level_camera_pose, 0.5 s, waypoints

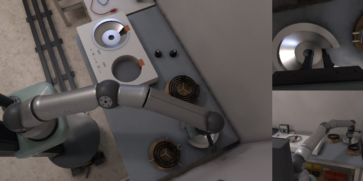R 255 856 112, 0 100 0, -95 0 -32, 25. Base. Camera 868, -1 94 34, 100 1 0
R564714278500600500405500468025 B500500500

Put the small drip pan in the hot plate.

R561702280500600500419500441000
